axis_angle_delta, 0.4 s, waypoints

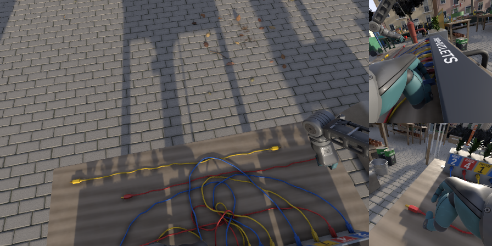R 275 -614 48, 3 -39 -92, -100 -6 -1, 14, tips 17 26 106, 17 68 107, 6 43 75, -10 40 66. L 16 -51 27, -36 -28 -89, -18 96 -23, 0, tips 12 -38 103, 18 -60 108, 7 -45 63, -10 -43 56. Base. Camera 220 -12 793, 39 -8 -92, -19 -98 0

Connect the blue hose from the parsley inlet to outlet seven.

right position: 0.1 0.0 0.0; rotation: 0.21 0.98 0.03 0.2; gripper: 1.4; thumb: 0.0 0.0 0.0; index: 0.0 0.0 0.0; middle: 0.1 0.0 0.0; ring: 0.0 0.0 0.0
left position: -2.1 0.2 -0.1; rotation: 0.36 0.74 -0.57 0.9; thumb: 0.9 -2.2 -1.5; index: 0.6 2.6 -1.9; middle: 0.0 0.0 0.0; ring: 0.0 0.1 0.1
base: 0.0 0.0 0.0
